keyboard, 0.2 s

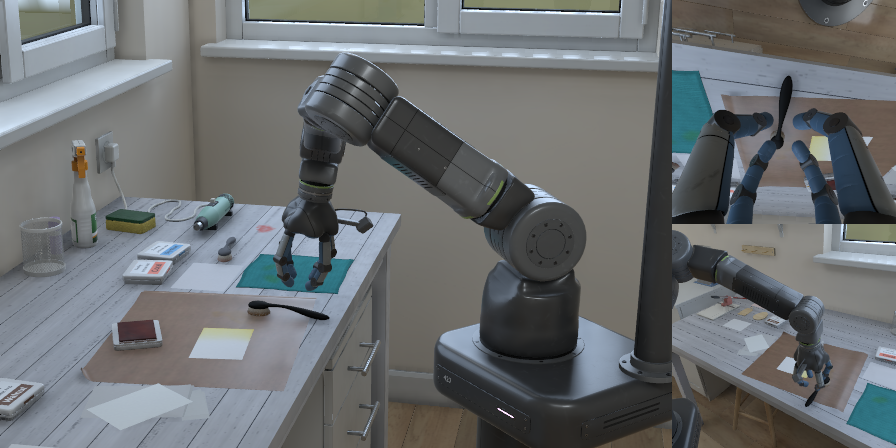R -61 671 1848, -16 99 3, -75 -10 -65, 37, tips 0 -28 146, 25 0 146, 0 25 146, -25 0 146. Camera 748, 0 30 96, 100 0 0

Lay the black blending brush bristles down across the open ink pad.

> f6 e4 z2
